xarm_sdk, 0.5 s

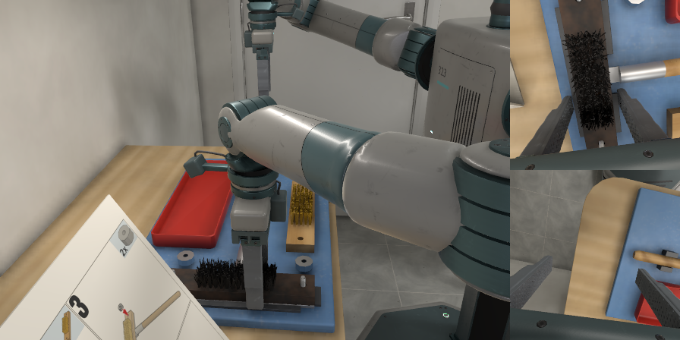R 444 -346 169, 0 0 -100, 20 98 0, 128. L 550 221 41, 0 0 -100, -25 -97 0, 68. Camera 613 765 505, -11 -89 -44, -99 14 -4
right.set_servo_cartesian([443.6, -345.7, 168.7, -179.9, -0.2, 168.6])
right.set_gripper_position(850)
left.set_servo_cartesian([549.8, 221.2, 41.4, 180.0, -0.1, -14.6])
left.set_gripper_position(451)

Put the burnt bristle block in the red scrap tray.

right.set_servo_cartesian([443.4, -345.8, 168.7, -179.9, -0.2, 168.6])
left.set_servo_cartesian([549.7, 221.6, 49.5, 180.0, -0.1, -14.5])
left.set_gripper_position(238)
